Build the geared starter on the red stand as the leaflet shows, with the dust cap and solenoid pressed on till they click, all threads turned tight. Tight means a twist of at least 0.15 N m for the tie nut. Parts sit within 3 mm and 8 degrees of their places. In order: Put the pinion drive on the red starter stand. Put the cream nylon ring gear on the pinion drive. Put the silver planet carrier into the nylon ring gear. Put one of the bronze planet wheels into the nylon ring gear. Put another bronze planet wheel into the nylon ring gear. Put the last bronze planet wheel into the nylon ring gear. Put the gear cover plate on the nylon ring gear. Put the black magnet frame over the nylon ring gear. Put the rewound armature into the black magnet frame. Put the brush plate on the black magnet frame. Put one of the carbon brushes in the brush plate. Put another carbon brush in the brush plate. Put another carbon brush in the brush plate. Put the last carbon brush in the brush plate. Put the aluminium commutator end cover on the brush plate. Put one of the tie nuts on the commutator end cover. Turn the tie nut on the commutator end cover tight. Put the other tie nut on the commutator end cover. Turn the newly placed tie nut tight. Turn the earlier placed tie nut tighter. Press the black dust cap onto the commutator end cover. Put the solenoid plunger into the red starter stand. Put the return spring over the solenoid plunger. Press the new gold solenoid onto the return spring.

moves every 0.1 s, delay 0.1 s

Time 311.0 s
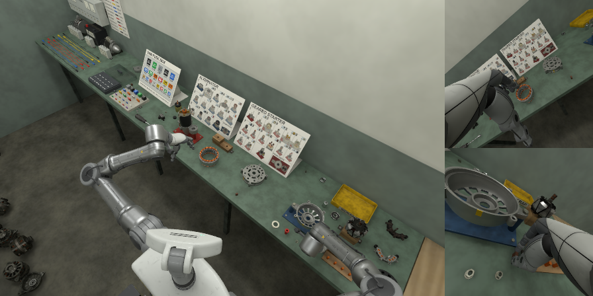C549 R620809359505600503590494543004t516536635i517563637m507548572r489545564e616704283 L455739445500600500432500427104t509510633i525388635m506387635r489387631e363733407

Rt500499500i500501500
Rt500499500
Rt500497500i500503500
Rt499494499i499507499m500500502r500499502
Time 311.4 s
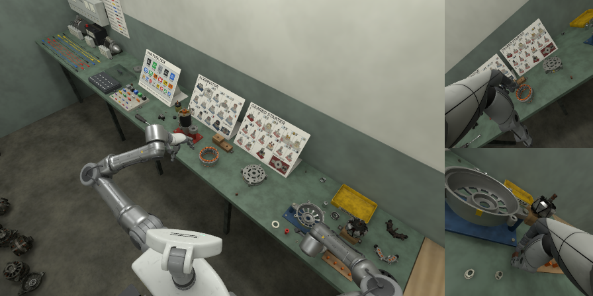C549 R621809359505600503590494543007t516534635i517565636m507548572r489545564e616704283 L455739445500600500432500427104t509510633i525388635m506387635r489387631e363733407

Rt499496499i499506499r500499505
Rt500499500m500501504r500499506
Rm500500502r500499505
Rm499500502
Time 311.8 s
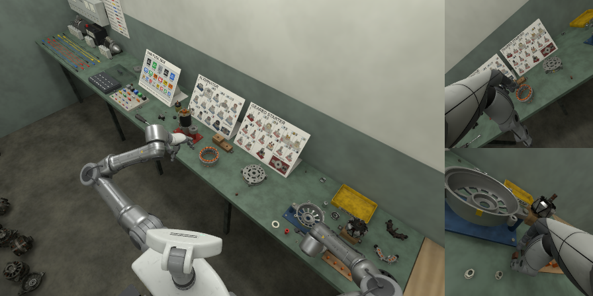C549 R620809359505600503590494543013t515530634i516571635m507549575r489544569e616704283 L455739445500600500432500427104t509510633i525388635m506387635r489387631e363733407

Ri500499500m499500502
Rm500500502
Rm500500502
Rm500500502
R500498499r500500501
R500492499m500499501
R500485499m500499501
